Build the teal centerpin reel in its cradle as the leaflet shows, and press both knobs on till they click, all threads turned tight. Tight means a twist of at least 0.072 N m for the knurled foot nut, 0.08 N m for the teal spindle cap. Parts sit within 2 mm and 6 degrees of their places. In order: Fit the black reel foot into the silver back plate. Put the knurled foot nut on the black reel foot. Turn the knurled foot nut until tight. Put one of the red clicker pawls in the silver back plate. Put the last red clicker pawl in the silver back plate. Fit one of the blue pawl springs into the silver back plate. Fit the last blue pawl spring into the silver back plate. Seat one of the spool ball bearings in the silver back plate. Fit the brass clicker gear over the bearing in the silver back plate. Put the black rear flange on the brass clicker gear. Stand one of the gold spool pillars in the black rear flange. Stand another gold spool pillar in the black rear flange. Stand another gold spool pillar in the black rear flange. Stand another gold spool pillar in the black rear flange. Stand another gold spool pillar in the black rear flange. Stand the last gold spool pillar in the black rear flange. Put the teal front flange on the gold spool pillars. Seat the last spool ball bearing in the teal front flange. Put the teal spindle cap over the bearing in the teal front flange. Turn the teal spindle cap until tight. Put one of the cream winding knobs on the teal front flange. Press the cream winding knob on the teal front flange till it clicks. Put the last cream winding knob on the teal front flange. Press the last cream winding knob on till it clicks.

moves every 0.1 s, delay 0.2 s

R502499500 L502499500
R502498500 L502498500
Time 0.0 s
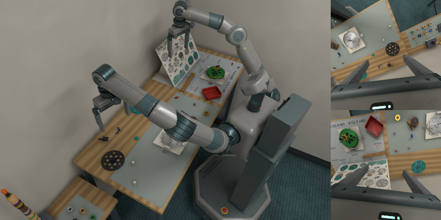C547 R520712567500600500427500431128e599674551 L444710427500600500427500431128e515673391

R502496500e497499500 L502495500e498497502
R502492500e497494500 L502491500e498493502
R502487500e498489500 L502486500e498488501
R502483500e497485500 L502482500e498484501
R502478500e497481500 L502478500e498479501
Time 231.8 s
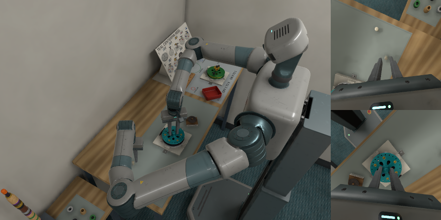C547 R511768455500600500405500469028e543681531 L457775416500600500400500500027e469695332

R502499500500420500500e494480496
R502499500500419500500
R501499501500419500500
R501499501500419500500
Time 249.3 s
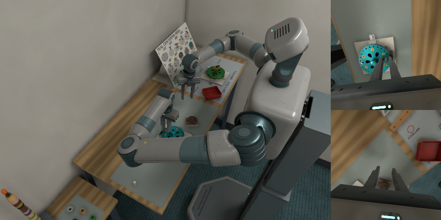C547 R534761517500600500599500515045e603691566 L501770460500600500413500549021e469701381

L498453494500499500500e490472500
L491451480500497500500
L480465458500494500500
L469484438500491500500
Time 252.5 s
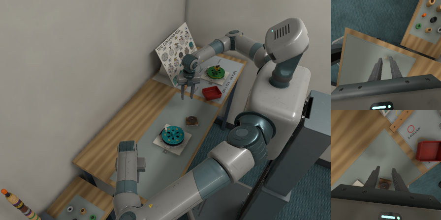C547 R533761517500600500599500515045e603691566 L462775387500600500400500502026e478689306

L502518500
L502516499
L501511500
L501505500500500500474
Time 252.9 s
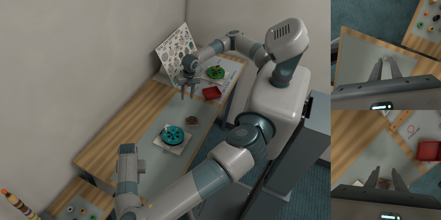C547 R533761517500600500599500515045e603691566 L462780388500600500400500502026e479691307

hold
hold
hold
L501498500
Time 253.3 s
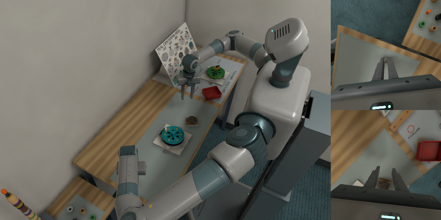C547 R533761517500600500599500515045e603691566 L462783388500600500400500502012e479692307

L501490500
L503479502500501500500
L513466513500504500500e492487506
L527459527500508500500
L543461543500514500500
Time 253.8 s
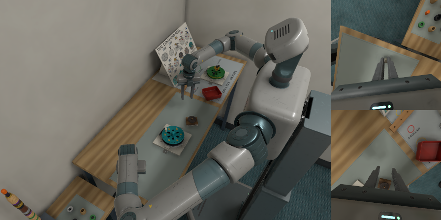C547 R533761517500600500599500515045e603691566 L462780388500600500400500502012e479692307

L555467556500519500500
L562474563500524500500
L565479566500527500500
L566482567500528500500
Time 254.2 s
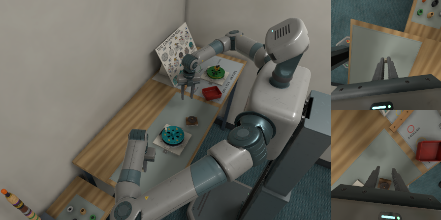C547 R533761517500600500599500515045e603691566 L475768401500600501401500517012e474690314

L567485568500529500500e481513592
L567487568500529500500
L567490568500528500500
L565493566500525500500
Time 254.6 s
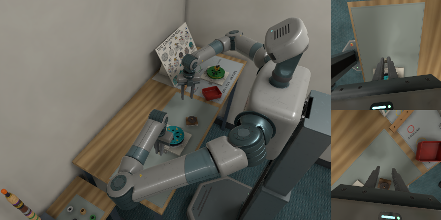C547 R533761517500600500599500515045e603691566 L495763422500600500411500545012e467695338

L561498562500521500500
L548505548500515500500
L533511532501510499500
L518511516
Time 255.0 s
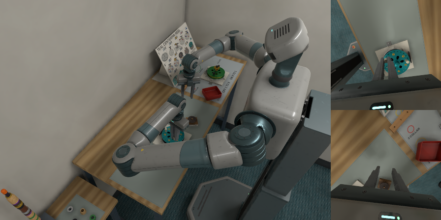C547 R534761517500600500599500515045e603691566 L515761443499600500426500567012e466699370

hold
hold
hold
hold
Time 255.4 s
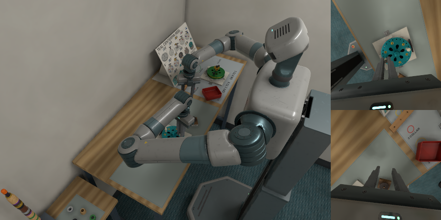C547 R534761517500600500599500515045e603691566 L521764449500600500430500572012e469702381

hold
hold
hold
L500499497
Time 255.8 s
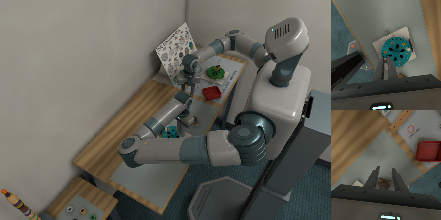C547 R534761517500600500599500515045e603691566 L521765449500600500430500572012e470702381

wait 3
L501500499
hold
hold
L500503500
L500506500
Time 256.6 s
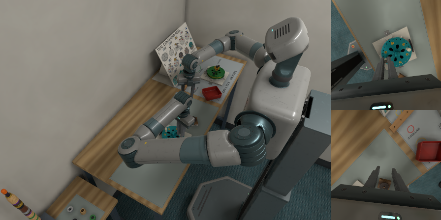C547 R534761517500600500599500515045e603691566 L521765449500600501430500572012e470702381

L500509500
L501510500
L501511499
L501511499
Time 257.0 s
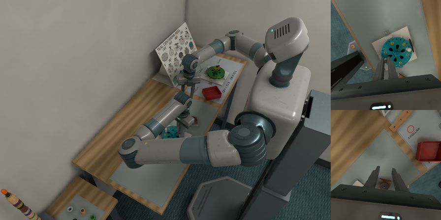C547 R534761517500600500599500515045e603691566 L521766449500600500430500572012e470703381

hold
hold
hold
hold
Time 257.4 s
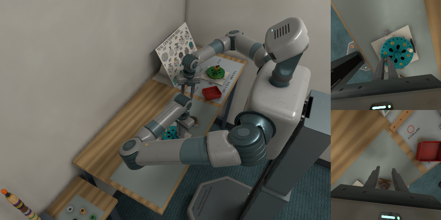C547 R534761517500600500599500515045e603691566 L521770449500600501431500572012e471705381

L500501498500500500510
L500501498500500500508
hold
hold
hold
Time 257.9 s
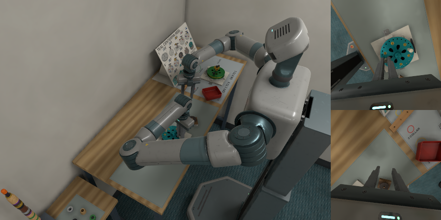C547 R534761517500600500599500515045e603691566 L521770449500600501431500572012e471705380

hold
L500496499
L501490499
L500485499500500501500
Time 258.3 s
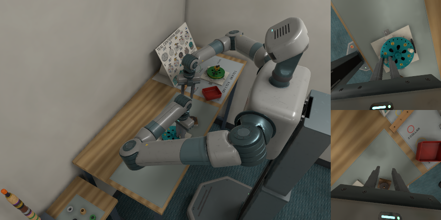C547 R534761517500600500599500515045e603691566 L521770449500600501431500572020e471705380

L500482499
L500483499
hold
L501494498499500500500
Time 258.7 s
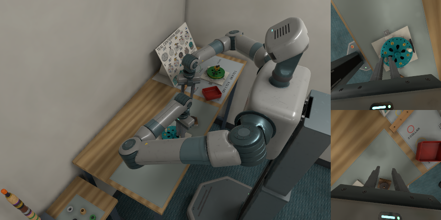C547 R534761517500600500599500515045e603691566 L521767449500600500430500572020e470703381

hold
L501499498500500500487
L500499499500500500500
hold
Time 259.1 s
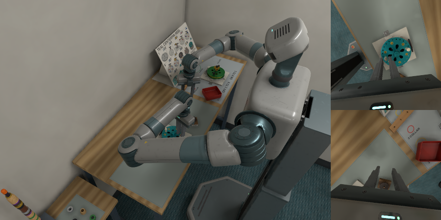C547 R534761517500600500599500515045e603691566 L521764449500600500431500572020e470702382

hold
L501501499
L501505499
L501509499
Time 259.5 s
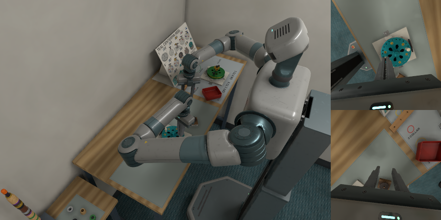C547 R534761517500600500599500515045e603691566 L521764449500600500431500572004e470702382

L501512499
L500513498
L500516498
L499516498
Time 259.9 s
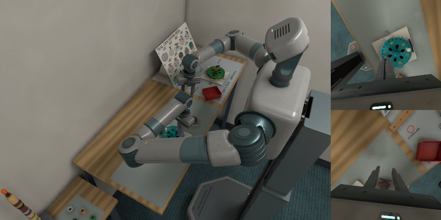C547 R534761517500600500599500515045e603691566 L521766449500600500430500572004e470703382

L499516498
L499512498
L499506498
L499500498
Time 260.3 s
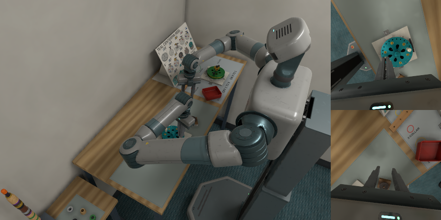C547 R534761517500600500599500515045e603691566 L521766449499600500431499572004e470703382

L499494498
L499491498
L500491498
hold
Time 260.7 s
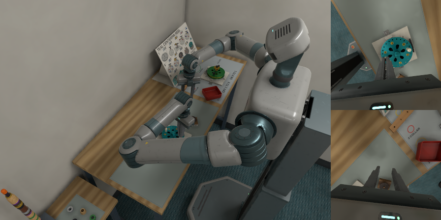C547 R534762517500600500599500515045e603691566 L521766449500600500431500572004e470703382

hold
hold
hold
hold
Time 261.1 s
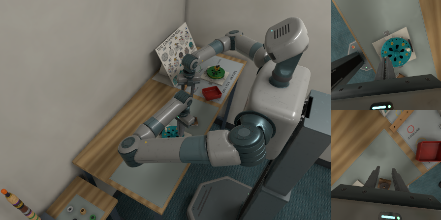C547 R534761517500600500599500515045e603691566 L521764449500600500431500572004e470702382

L500500500500500500519
hold
L500505500
L500510499
L500515499
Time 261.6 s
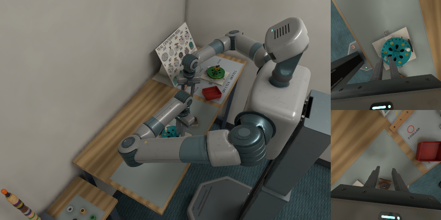C547 R534761517500600500599500515045e603691566 L521764449500600500431500572023e470702382

L501516499
L501512499
L501507499
hold
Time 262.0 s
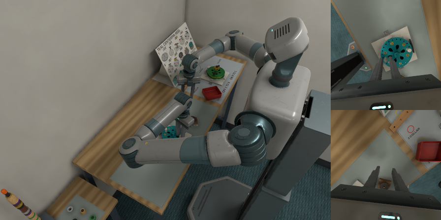C547 R534761517500600500599500515045e603691566 L521768449500600499431500572023e470704382

hold
hold
L500500498500500500477
hold
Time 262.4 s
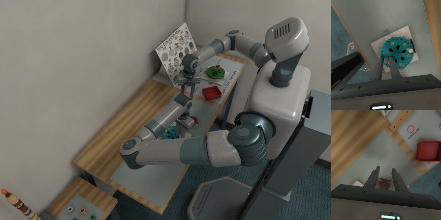C547 R534761517500600500599500515045e603691566 L521770449500600500431500572023e471705381

hold
hold
L500498499
L500496499
L500495499
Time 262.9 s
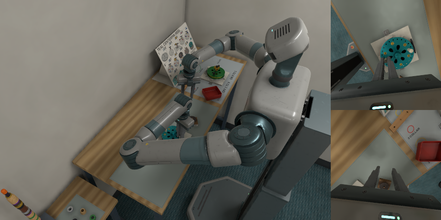C547 R534761517500600500599500515045e603691566 L521770449500600500431500572012e471705381

hold
hold
hold
L501497499
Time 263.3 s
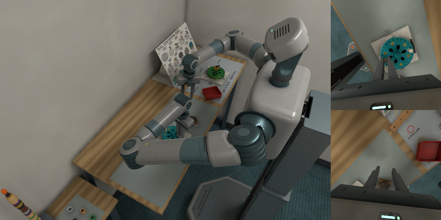C547 R534761517500600500599500515045e603691566 L520769449500600499431501572012e471705381

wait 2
L501500499
L501502499
hold
L500501499501500500510
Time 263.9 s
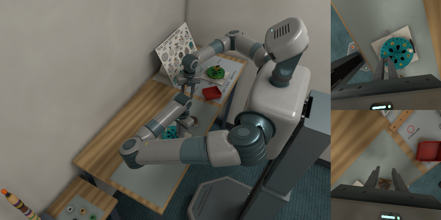C547 R534761517500600500599500515045e603691566 L521769449500600499431501572012e471705381

L500500499501500500509
hold
hold
L501498498
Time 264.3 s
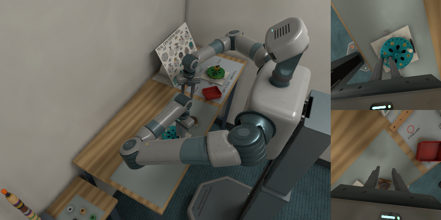C547 R534761517500600500599500515045e603691566 L521770449500600500431500572021e471705381

L501491498
L500481498
L500464499
L497451495
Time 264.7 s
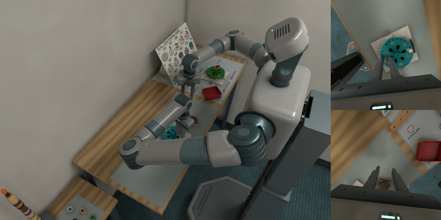C547 R534761517500600500599500515045e603691566 L521769449500600500431500572021e471705381

L486456478
L472471458
L460490441
L454503433499500500524
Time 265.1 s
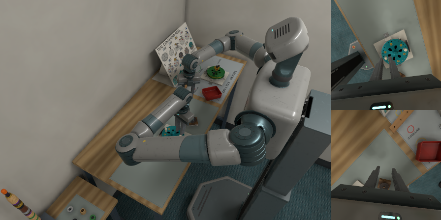C547 R534761517500600500599500515045e603691566 L518756447500600500431499572021e468698381

L453510431
L453513431
L455512435
L458511439
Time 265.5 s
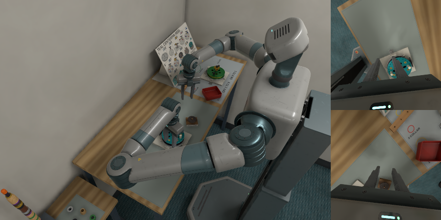C547 R533761517500600500599500515045e603691566 L504756427500600500431500572045e464693356

L467509451
L475506464
L485503478
hold
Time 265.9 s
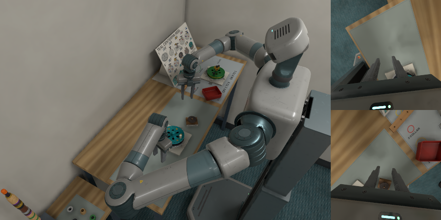C547 R534761517500600500599500515045e603691566 L491760409500600500431500572045e468690330

hold
hold
hold
hold
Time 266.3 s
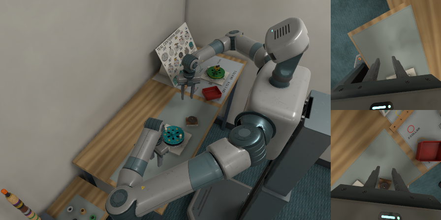C547 R533761517500600500599500515045e603691566 L488761405500600500431500572045e470688323

hold
hold
hold
hold
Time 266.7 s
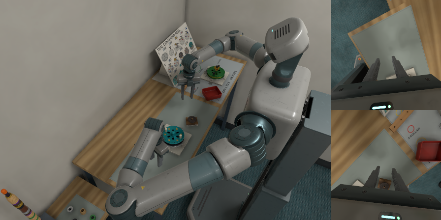C547 R533761517500600500599500515045e603691566 L488761405500600500431500572045e470688323

hold
hold
hold
hold
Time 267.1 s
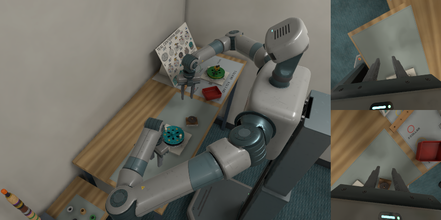C547 R533761517500600500599500515045e603691566 L488761405500600500431500572045e470688323

done
